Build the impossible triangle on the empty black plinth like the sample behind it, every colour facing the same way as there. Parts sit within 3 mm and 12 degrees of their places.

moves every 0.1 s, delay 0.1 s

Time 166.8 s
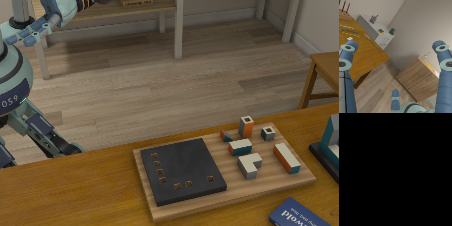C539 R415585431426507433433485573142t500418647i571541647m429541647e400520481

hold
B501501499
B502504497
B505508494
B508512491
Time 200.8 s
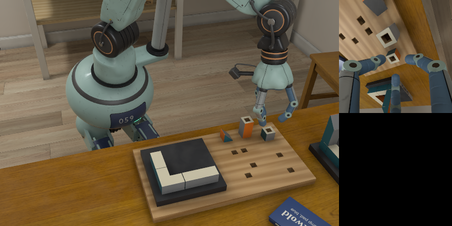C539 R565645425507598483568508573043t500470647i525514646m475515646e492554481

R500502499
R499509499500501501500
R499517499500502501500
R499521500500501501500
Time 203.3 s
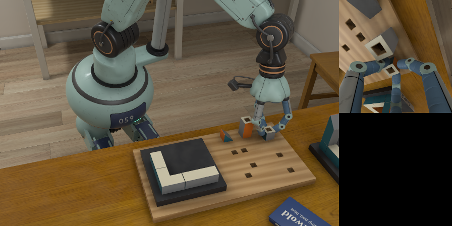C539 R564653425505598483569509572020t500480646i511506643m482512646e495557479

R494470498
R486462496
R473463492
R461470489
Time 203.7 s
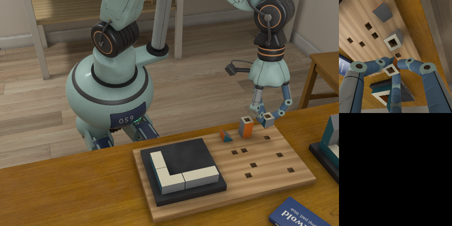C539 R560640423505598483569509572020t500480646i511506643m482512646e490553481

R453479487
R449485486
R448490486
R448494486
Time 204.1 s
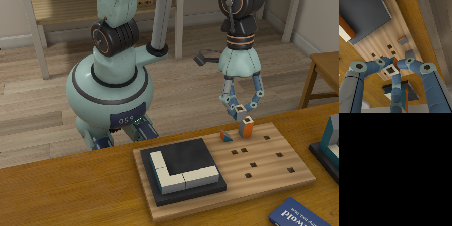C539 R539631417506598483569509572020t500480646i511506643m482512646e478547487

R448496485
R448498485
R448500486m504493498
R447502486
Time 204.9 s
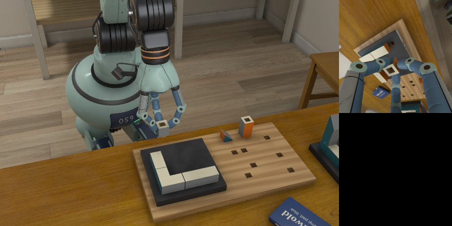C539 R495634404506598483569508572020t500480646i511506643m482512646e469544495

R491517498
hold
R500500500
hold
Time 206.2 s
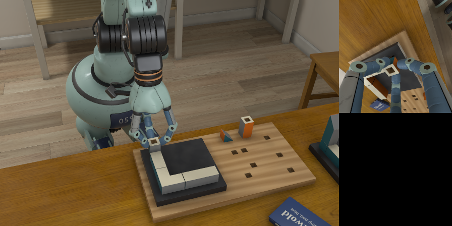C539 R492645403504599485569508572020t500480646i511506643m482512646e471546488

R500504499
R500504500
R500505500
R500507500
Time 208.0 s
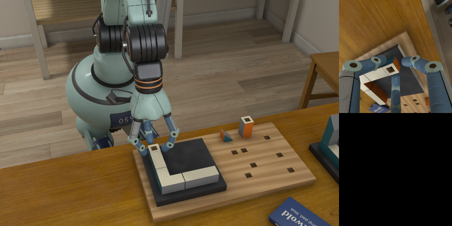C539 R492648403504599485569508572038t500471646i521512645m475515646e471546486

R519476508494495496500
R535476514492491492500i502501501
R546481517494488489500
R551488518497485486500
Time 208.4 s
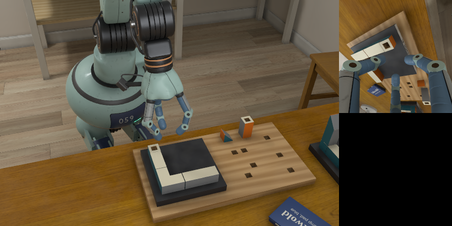C539 R503638407514597478562509578042t500471646i525514646m475515646e469544495

R553493518501484485500
R554495518504484485500
R555498518506484486500
R554500517508484489500
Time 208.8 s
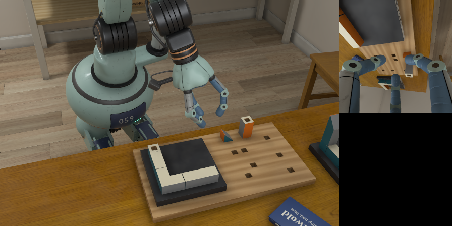C539 R527635415538592486543496590042t500471646i525514646m475515646e469543497

R553501516510484493500
R550504515510485496500
R538508512508489499500
R524511507506493501500
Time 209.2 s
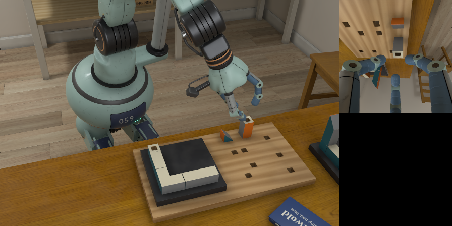C539 R549636423546589508521481596042t500471646i525514646m475515646e475547487

R511508503504496501500
R504503501
hold
hold
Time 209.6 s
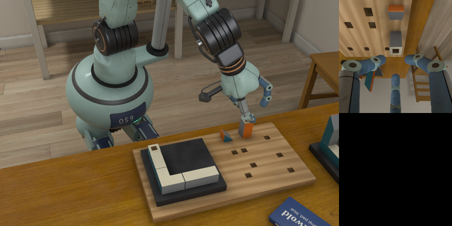C539 R554638425544589514517477596042t500471646i525514646m475515646e479550481

R499506500
R498512500
R498515500
R499517500
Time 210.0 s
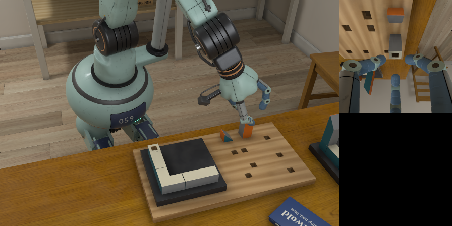C539 R553641425544589514517476596042t500471646i525514646m475515646e479550481

R500517500
R500514500
R500507500
hold
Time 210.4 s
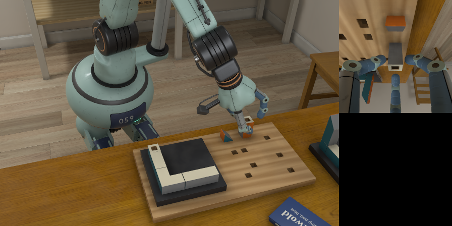C539 R553648425544589514517476596042t500471646i525514646m475515646e481551479

hold
Rt500505500i495497500m504497500
Rt500504500i498499500m503498500
Rt500503499i495497498m505497498
Rt500503500i496498500m503498500
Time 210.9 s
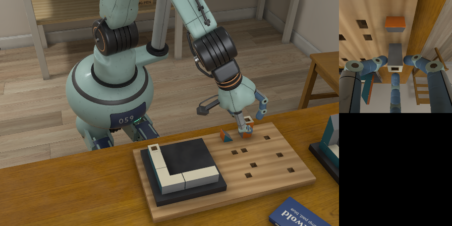C539 R553648425544589514517477596035t500474646i522513646m477513646e481551479

Rt500503501m503498501
Rm502499501
Rt500504500i497498500m503498500
Rt500501500i499499500m501499500
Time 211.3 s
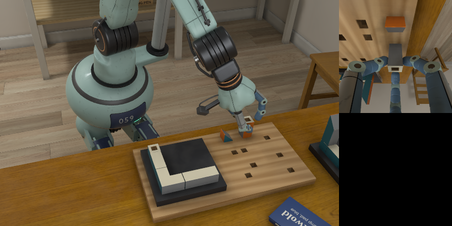C539 R553648425544589514517477596029t500477647i519512647m481511647e481551479

Rt500504498i495497498m505497498
Rt500506497i492494496m507496496
hold
Rt500507498m505497498
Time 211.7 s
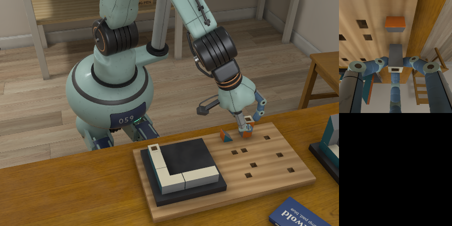C539 R553648425544589514517477596023t500479646i517512646m486508644e481551479

Ri493493497
Rm503499500
Rt500505498i494494497m501500500
R500499500t500504498i496494497
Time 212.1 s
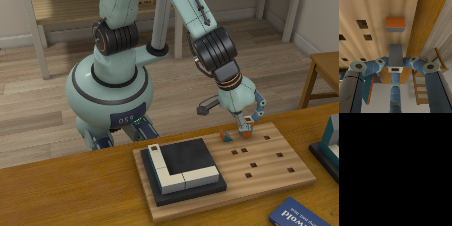C539 R553648425544589514517477596022t500479646i517512646m487508645e481551479

R499493499500501500500
R496485498500503500500
R490477497500513500500i496494498
R483472495500524500500
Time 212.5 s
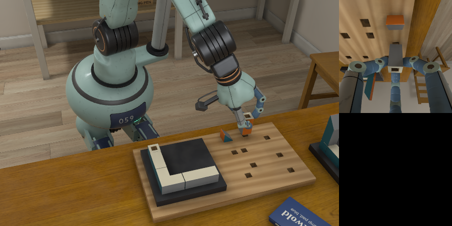C539 R552644424545589512521477595022t500478646i517511646m487508644e480550480

R478476494500532500500t500505498
R475482492500537500500t500506498i494493497m502499499
R474486491499540500500m503498499
R474489491499540500500i493492497
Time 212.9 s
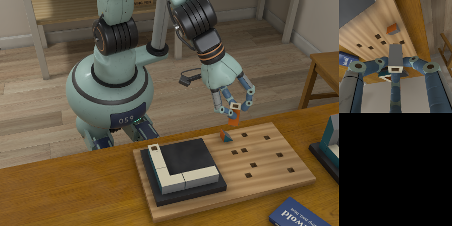C539 R542634420545589489565477572022t500479646i518511646m487508644e471544493

R474491491500540500500i494492496
R475493490500540500500t500507498m502499499
R476494490500540500500
R476495491501540500500
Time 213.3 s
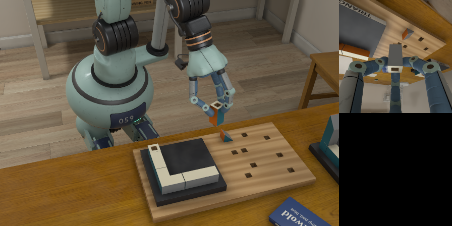C539 R530630415530589465595477522022t500478647i517511646m488507644e465542502

R475497490501541500500
R475498489500542500500
R475498489500541501500
R475498488500541501500
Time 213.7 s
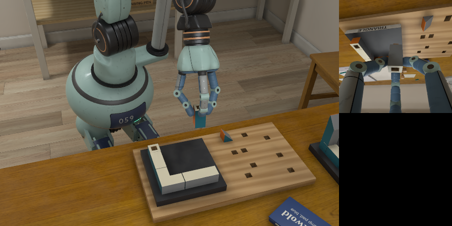C539 R518629410504589455590477463022t500479647i518511646m488507644e464542502

R475499488500542500500
R475500488500541500500
R474500488500541500500
R474501487500541500500i495492497m500499499
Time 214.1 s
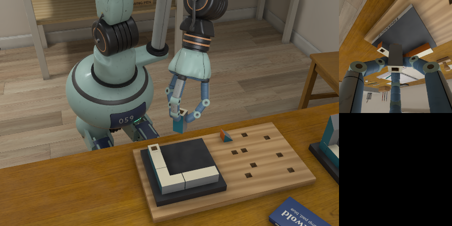C539 R506628405476589462552478417022t500479647i518511646m488507644e470544495

R474502487501541500500
R475504488501539500500
R480508491500531500500
R486510494499521500500
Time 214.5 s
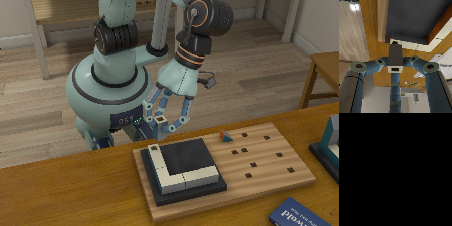C539 R494630400459590484492479403022t500479647i518511646m487507644e477549482

R493506497500510501500
R498502499500503501500
hold
hold
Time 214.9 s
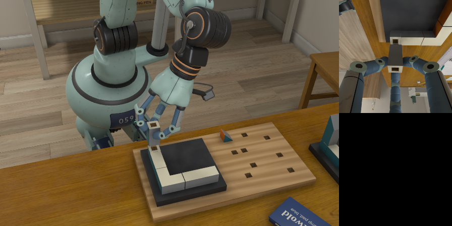C539 R492632399457589488482479404022t500479647i518511646m487507644e478550479

R500502500501500498500
R500505500502500496500t500507497m501500500
R500506500502500497500
R499505500
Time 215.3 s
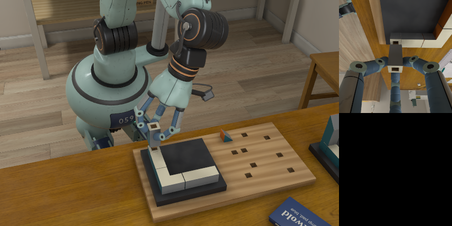C539 R492634399460591490482481404022t500479647i518511646m487507644e478550479

R499505500
R500506501
R500507500
R500507500
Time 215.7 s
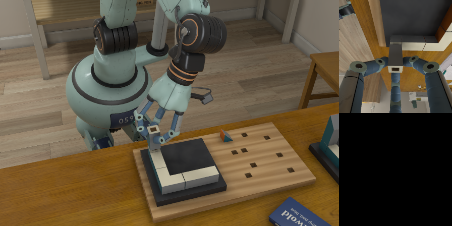C539 R492636399460591490482482403022t500479647i518511646m487508644e478551478

R500504500500500499500
hold
hold
Rt500505498i496494498m500499500
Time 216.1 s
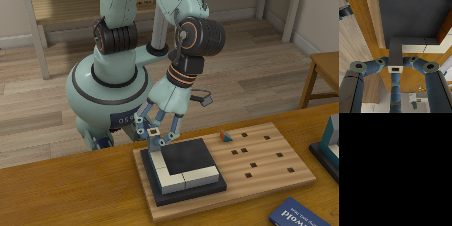C539 R492637399461591490481482403022t500479647i518511646m487508644e478551478

Rt500502499i498498499m500499500
R500500500t500499500i501501500m499501500
Rt500497500i503501500m497502500
R500499500t500495500i505502500m495503500
R500497500t500493500i507503500m491505501
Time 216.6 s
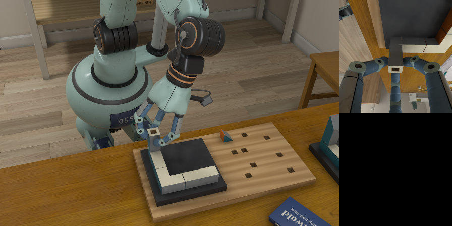C539 R492637399461591490481482403025t500477647i519512646m486508644e478551478

R500487500t500495500i505502500m492505502
R502477501499499500500m493504502
R511474506495492498500m495503501
R521478511490484496500
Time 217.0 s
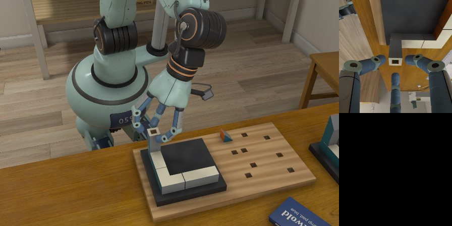C539 R492632400461591489482481403040t500471647i525514646m478513646e477550480

R526487515488480493500
R529495515488477489500
R530500515491476486500
R530501516494476483500
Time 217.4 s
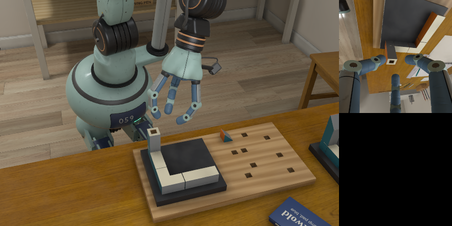C539 R503626404477591465507466406042t500471647i525514646m475515646e470544495

R529503514498477482500
R527504513502477483500
R527506512506477484500
R527508510510477485500
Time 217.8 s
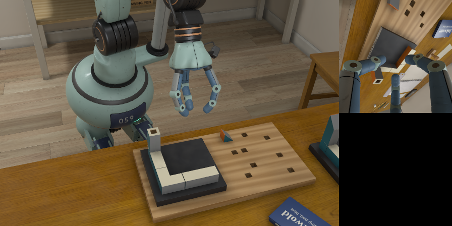C539 R517627411514591460529458414042t500471647i525514646m475515646e463541505

R529511509513477487500
R530515509515477490500
R529521509516478493500
R528526509517479496500
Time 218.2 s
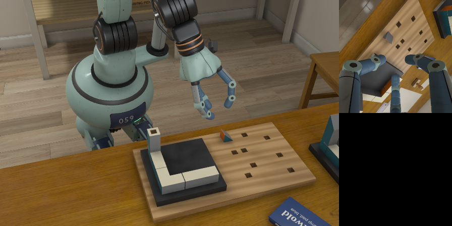C539 R530631417541590487551465421042t500471647i525514646m475515646e468543497

R520529506513485499500
R511529503507491500500
R505518502
R501506501
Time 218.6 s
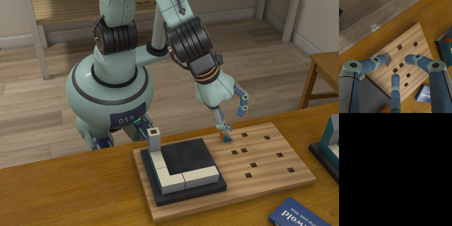C539 R539643421543589513568478430042t500471647i525514646m475515646e476549482

hold
hold
R500509499501499500500
R500517499
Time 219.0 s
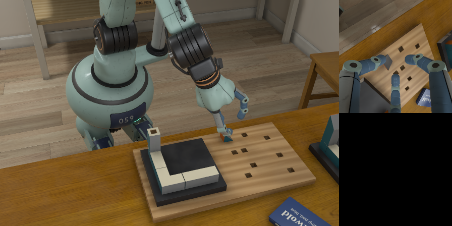C539 R540645421543589514568478430042t500471647i525514646m475515646e477550480

R500521499
R500519500
R500512500
hold
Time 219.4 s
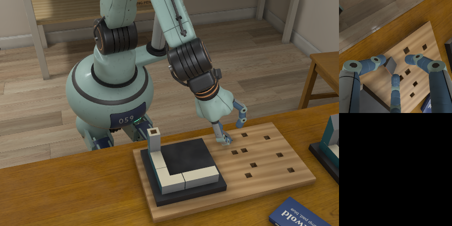C539 R540653421543589515568478430042t500471647i525514646m475515646e479551477

hold
Rt500506500i495497500m504498500
Rt500511500i491495500m509494500
Rt500508500i491495500m509494500
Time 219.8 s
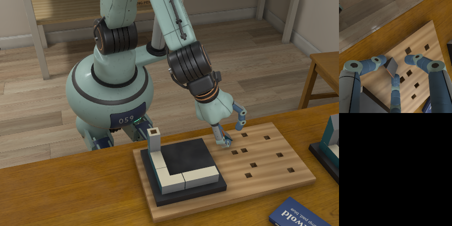C539 R540654421543589515568478430038t500474647i523513646m476514646e479552477

Rt500504499i496498499m504498499
Rt500506497i493496497m507496497
Ri494497497
Rt500507497i494496497m507494497
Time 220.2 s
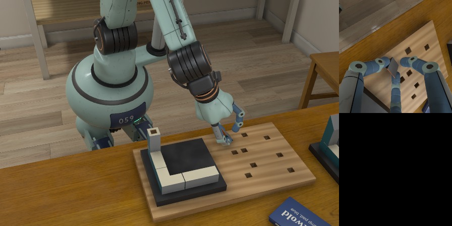C539 R540654421543589515568478430024t500479646i515509645m481512646e479552477

hold
Rt500506498i498499499m506493497
hold
hold
R499492499
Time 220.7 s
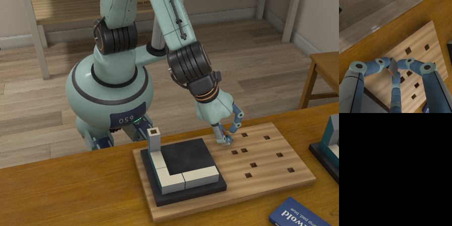C539 R540654421543589515568478430020t500480646i510506643m482512646e479552477

R497482499
R494469498499504500500
R490459496500509500500
R483456493500517500500
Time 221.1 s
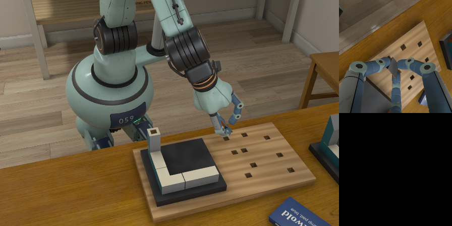C539 R538644420544589512565478428020t500480646i510506643m482512646e477549481

R474458490500525500500m505492497
R467464488500532500500
R463472485500536500500
R462480484500539500500
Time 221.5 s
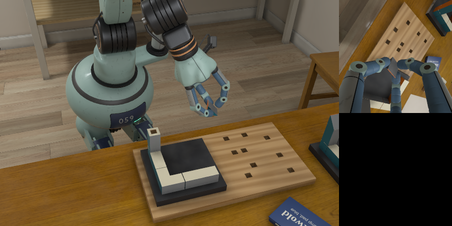C539 R526627414545589494531478407020t500480646i510506643m482512646e470544494

R461487484500540500500
R461492484500540501500
R462496484500539501500
R463499484499538501500
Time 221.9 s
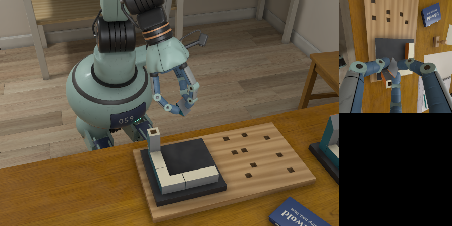C539 R508621406533589470472479406020t500480646i510506643m482512646e467542505

R466502485499536501500
R474507488500527500500
R484511492500517500500
R492509496500508501500
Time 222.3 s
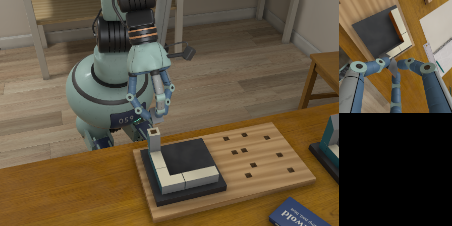C539 R494623400517589459433479429020t500480646i510506643m482512646e466541508

Rm505491497
hold
hold
R501504501500502499500
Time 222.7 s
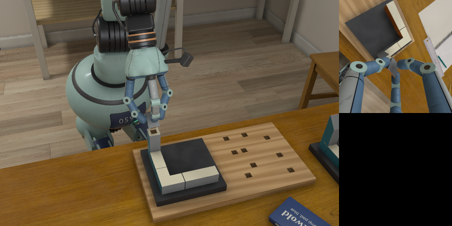C539 R493625400514590458430478431020t500480646i510506643m481511646e467541507

R501508501499504498500
R501507500
R501506500
R500506500
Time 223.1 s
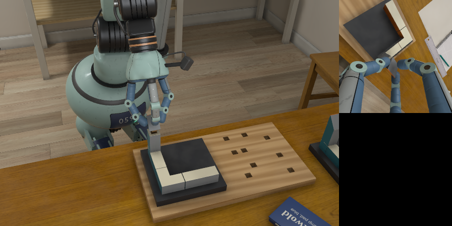C539 R494627400514589456428479434020t500480646i510506643m481511646e467541507

R500506500
R500507500
R500507500
R500504500
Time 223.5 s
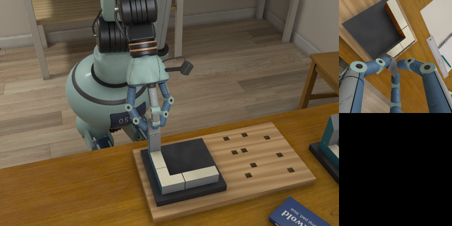C539 R494630400514589456428479434020t500480646i510506643m481511646e467542506

hold
hold
Rt500503499m503496498
R500500500t500499500m500499500
Rt500498500i502501500m498501500
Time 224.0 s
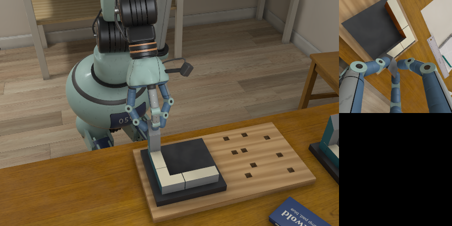C539 R493631400514589456428479434020t500480646i510506643m481511646e467542505

Rt500496500i504502500m496502500
R500500500t500493500i509505502m493503500
R500498500t500493500i511506503m493503500
R500489500t500496500i510506503m497501500
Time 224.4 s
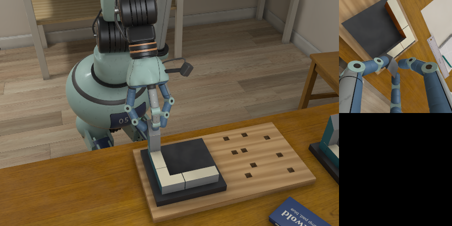C539 R493631400514589457428479434028t500475647i514508643m478513646e467542505

R500479501i507504502
R499469504
R497463509i502501501
R495463516
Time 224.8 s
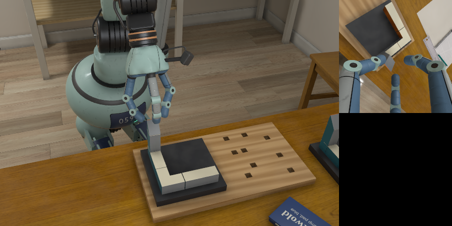C539 R493622401514589457428479434041t500471647i523514646m474515646e466541509

R493466521
R495470517i501500500
R497476511
R498487504
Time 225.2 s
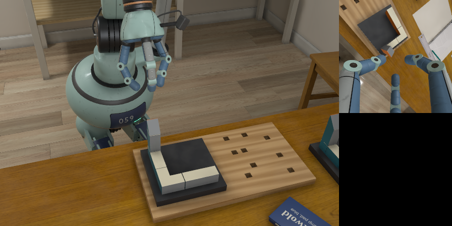C539 R491607408514589456428479434042t500471647i525514647m475515646e464541520

hold
hold
hold
hold
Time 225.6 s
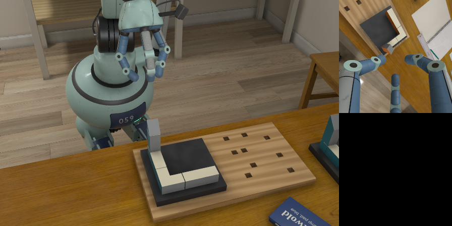C539 R490604409514589457428479434042t500471647i525514647m475515646e464541521

hold
hold
hold
hold
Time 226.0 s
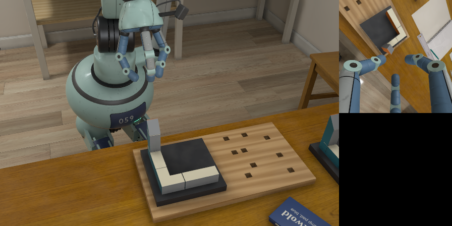C539 R490604409514589457428479434042t500471647i525514647m475515646e464541521

hold
hold
hold
hold
